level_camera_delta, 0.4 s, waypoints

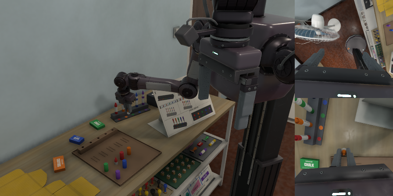R -117 716 1294, 12 98 16, 82 -1 -58, 14. L 136 231 427, 0 100 0, -34 0 94, 110. Base. Camera 1647, -1 44 90, 100 1 0

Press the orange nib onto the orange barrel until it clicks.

R461474614500501500486 L499500501500500500500 B500500500
